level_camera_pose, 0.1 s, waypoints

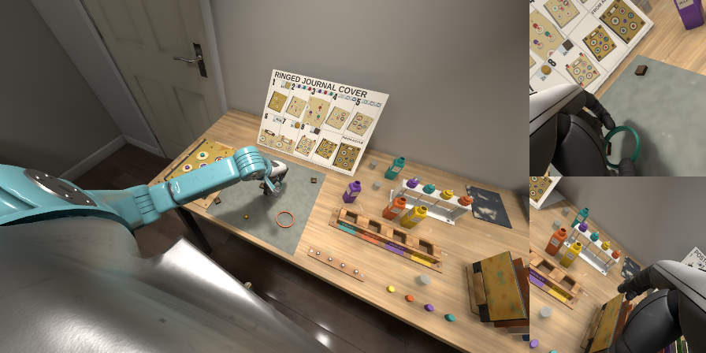R 446 369 40, 0 100 0, 56 0 83, 96, tips 15 -12 123, 21 106 124, 4 106 125. L 38 554 407, 0 100 0, -60 0 -80, 26, tips 16 -18 107, 16 -75 108, 6 -44 68. Base. Head 34 51. Camera 598, 0 78 63, 100 0 0
R611592260500600500556500583096t500500500i500500500m500500500 L509639352500600500440500420026t500500500i500500500m500500500 B500500500 E500500

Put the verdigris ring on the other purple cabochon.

L496636356500600500440500420011t501492498i501507498m500500499 E497500
